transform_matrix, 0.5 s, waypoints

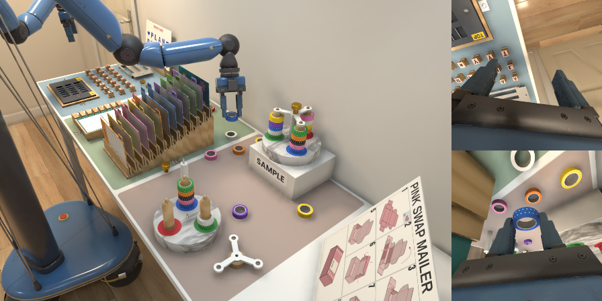R 378 -663 991, -30 -27 -91, 69 -73 -1, 42. L 512 332 1049, 9 2 -100, 70 71 8, 94. Base. Camera -501 -1193 1573, 69 43 -58, 54 -84 1
right matrix: 0.663 0.686 -0.299 0.378 0.629 -0.727 -0.274 -0.663 -0.405 -0.006 -0.914 0.991; gripper: 0.042
left matrix: -0.706 0.703 0.086 0.512 0.707 0.707 0.024 0.332 -0.044 0.078 -0.996 1.049; gripper: 0.094
base: 0.000 0.000 0.000

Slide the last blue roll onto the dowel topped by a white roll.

right matrix: 0.565 0.787 -0.247 0.303 0.718 -0.616 -0.323 -0.756 -0.406 0.005 -0.914 1.009; gripper: 0.039
left matrix: -0.707 0.703 0.081 0.512 0.706 0.708 0.021 0.332 -0.043 0.072 -0.996 1.049
